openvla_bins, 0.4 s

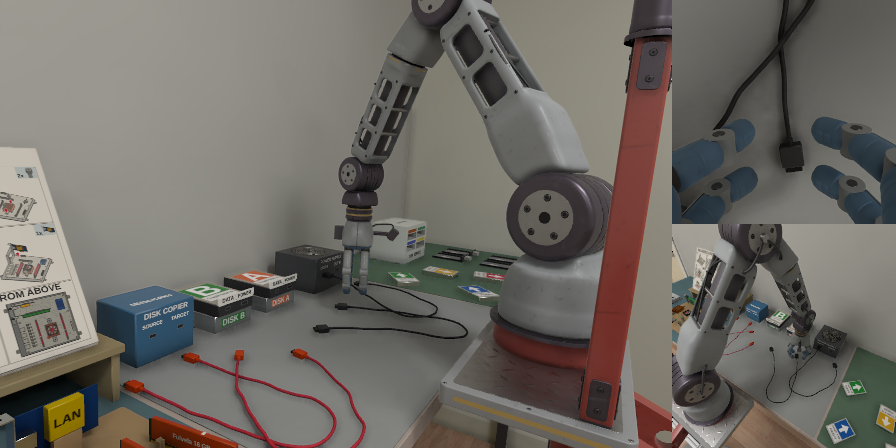R 44 138 1040, -5 99 15, -9 15 -98, 36, tips 18 -26 147, 18 26 147, -18 27 147, -18 -27 146. Base. Camera 346, 6 -99 -15

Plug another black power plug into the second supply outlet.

126 134 126 129 115 127 73 128 128 128 128 128 128 128 128 128 128 128 128 128 128 128
